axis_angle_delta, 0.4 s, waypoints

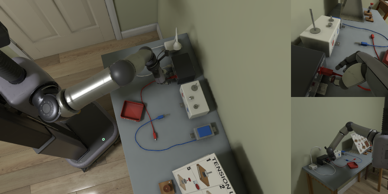R 541 -301 46, 57 -23 -79, -64 -72 -25, 11, tips 13 22 104, 13 55 106, 5 37 62, -8 33 55. Base. Camera 166 -579 1154, 19 25 -95, 71 -70 -4

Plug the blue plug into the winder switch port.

position: -3.1 1.7 4.6; gripper: 1.5; thumb: 0.0 -0.2 0.1; index: 0.0 0.3 0.0; middle: 0.0 0.0 0.0; ring: 0.0 0.0 -0.1
